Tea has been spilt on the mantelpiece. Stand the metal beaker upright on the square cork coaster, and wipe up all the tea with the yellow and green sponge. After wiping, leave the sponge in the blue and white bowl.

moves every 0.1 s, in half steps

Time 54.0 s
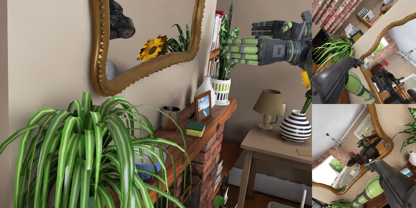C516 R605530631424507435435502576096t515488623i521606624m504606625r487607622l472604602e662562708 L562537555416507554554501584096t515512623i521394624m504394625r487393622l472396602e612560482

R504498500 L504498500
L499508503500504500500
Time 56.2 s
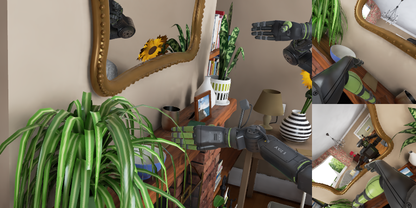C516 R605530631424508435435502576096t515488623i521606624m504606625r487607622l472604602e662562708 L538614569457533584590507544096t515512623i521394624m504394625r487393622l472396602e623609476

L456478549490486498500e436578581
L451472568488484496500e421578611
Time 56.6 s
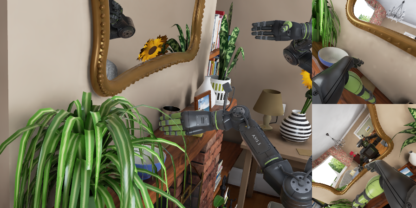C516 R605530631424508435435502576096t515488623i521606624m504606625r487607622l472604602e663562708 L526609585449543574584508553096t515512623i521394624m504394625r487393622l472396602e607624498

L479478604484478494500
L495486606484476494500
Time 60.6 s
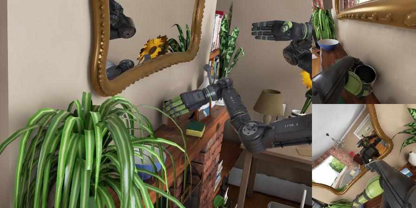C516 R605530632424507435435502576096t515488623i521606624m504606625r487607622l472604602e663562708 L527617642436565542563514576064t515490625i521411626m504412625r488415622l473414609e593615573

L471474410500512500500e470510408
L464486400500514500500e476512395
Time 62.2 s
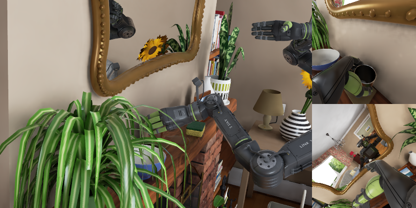C516 R605530631424508435435502576096t515488623i521606624m504606625r487607622l472604602e663562708 L510620597447565555579514559064t515490624i521411626m504412625r488415622l473414609e591620523

L503498503t501480498
Lt501479497i500509500m500510499r500503500l500502500
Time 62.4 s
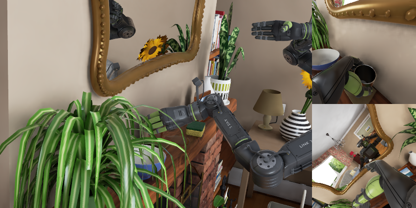C516 R605530631424508435435502576096t515488623i521606624m504606625r487607622l472604602e663562708 L510620597447565555579514559064t516490624i521411626m504412625r488415622l473414609e591620523

L503496503t501480498
hold
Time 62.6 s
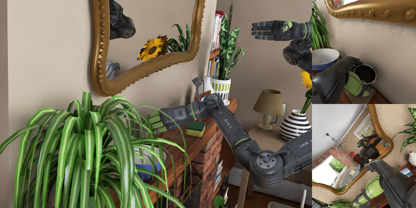C516 R605530631424508435435502576096t515488623i521606624m504606625r487607622l472604602e663562708 L510620597447565555579514559064t516490624i521411626m504412625r488416622l473416609e591620523

Lt501482498i500507500
Lt501483498i500506500m500509499
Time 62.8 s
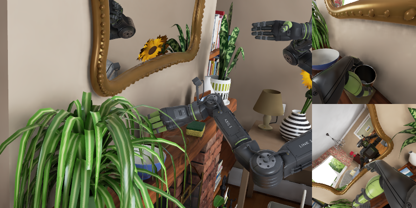C516 R605530631424508435435502576096t515488623i521606624m504606625r487607622l472604602e663562708 L510620597447565555579514559064t516491624i521411625m504413625r488416622l473416609e591620523

L504502498t500485499m500508500
L504510498i500505501
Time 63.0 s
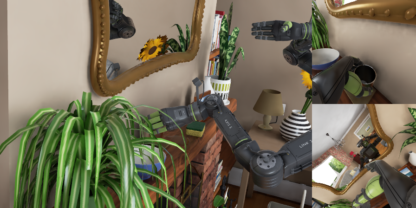C516 R605530631424508435435502576096t515488623i521606624m504606625r487607622l472604602e663562708 L511621597447565555579514559064t516491624i521411625m504413625r488416622l473416609e591620523

L504514498t500486499
L504512498i500505500r500501500
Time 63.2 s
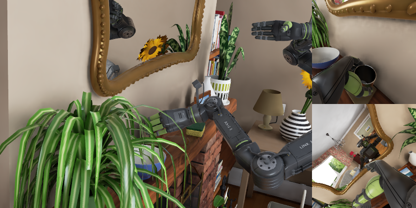C516 R605530631424508435435502576096t515488623i521606624m504606625r487607622l472604602e663562708 L511622597447565555579514559064t516491624i521411626m504413626r488416622l473416609e592621523

L504508498t500493500i500503500m500504500
L504504498t500499500i500500499m500500499r500499500
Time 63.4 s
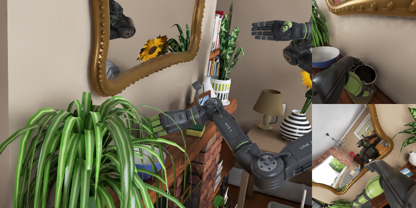C516 R605530631424508435435502576096t515488623i521606624m504606625r487607622l472604602e663562708 L511623597447564555579514559065t516492625i521411626m504413626r488416622l473416609e592622523

Lt500502500i500498500m500498500r500498500l500498500
Lt500504500i500496500m500496500r500495500l500495500
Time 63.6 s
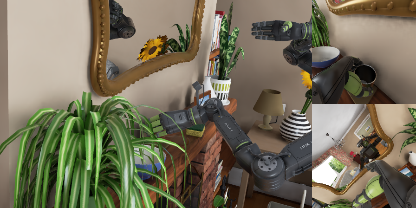C516 R605530631424507435435502576096t515488623i521606624m504606625r487607622l472604602e663562708 L511623597447564555579514559068t516493625i521409625m504411625r487415622l472414609e593622522

Lt499509500i500493500m500493500r500490500l500491499
Li500494500m500495500
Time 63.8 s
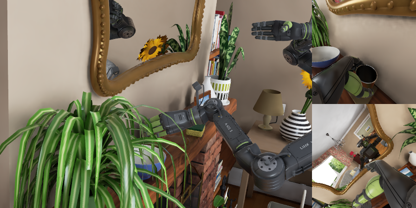C516 R605530631424508435435502576096t515488623i521606624m504606625r487607622l472604602e663562708 L511624597447565555579514559077t516498625i521405625m504407625r487409622l472408608e593622522

Lt499505500i500498500m500498500l500495498
L507490495t500501500i500502500
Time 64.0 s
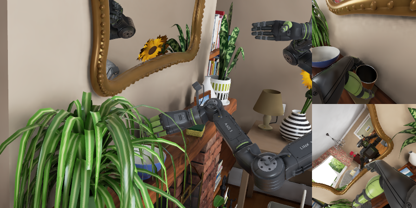C516 R605530631424508435435502576096t515488623i521606624m504606625r487607622l472604602e663562708 L511624597447565555579514559081t515501625i521404625m504406625r487406622l473408608e593622522

L512476488i500503500
L520458476500502500500t500499500
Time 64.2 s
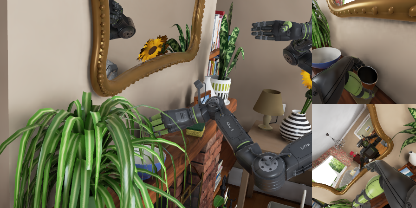C516 R605530631424508435435502576096t515488623i521606624m504606625r487607622l472604602e663562708 L512621595448565556580514559080t515501625i521406625m504406625r487406622l473407608e593622521

L527442467e499474466
L537438476498506501500e497470467
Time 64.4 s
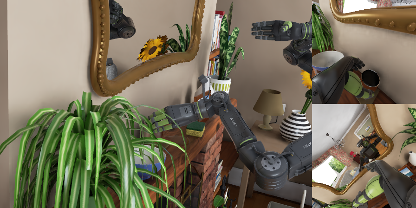C516 R605530631424507435435502576096t515488623i521606624m504606625r487607622l472604602e663562708 L516614592448565556580514558079t515500625i521406625m504406625r487406622l473407608e593619517

L547442498494518500500
L549458525491526499500
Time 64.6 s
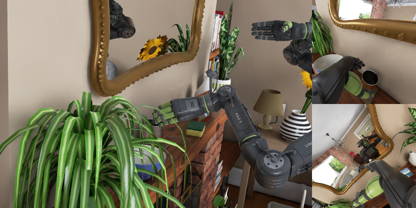C516 R605530631424508435435502576096t515488623i521606624m504606625r487607622l472604602e663562708 L521609592453566558585516551079t515500625i521406625m504406625r487406622l473407608e592616514

L545476544491530499500
L539490557491532499500
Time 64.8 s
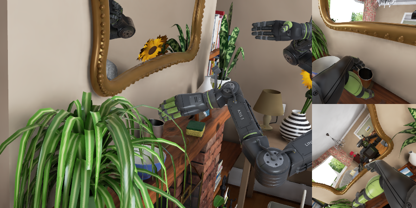C516 R605530631424508435435502576096t515488623i521606624m504606625r487607622l472604602e663562708 L526607598460568561590517540079t515500625i521406625m504406625r487406622l473407608e592615515

L539494562489534500500
L542496563489534500500
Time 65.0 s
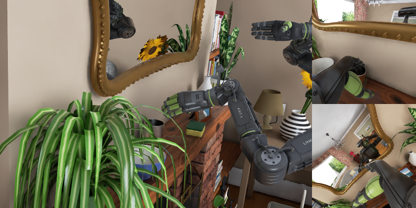C516 R605530631424508435435502576096t515488623i521606624m504606625r487607622l472604602e663562708 L530607605468571563594519528079t515500625i521406625m504406625r487406622l473407608e591614516

L542500563491534499500e489490520
L543506566492532501500t500501500i500499500m500499500r500499500e490492522
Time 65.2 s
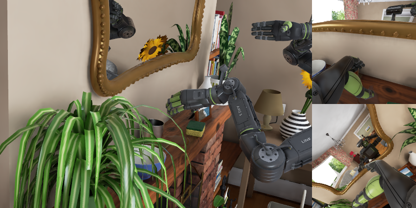C516 R605530631424508435435502576096t515488623i521606624m504606625r487607622l472604602e663562708 L535607612476573564597519515079t515500625i521406625m504406625r487406622l473407608e589613519

L546512569490532502500
L549520575489532500500t500502500i500498500m500498500r500498500l499496498
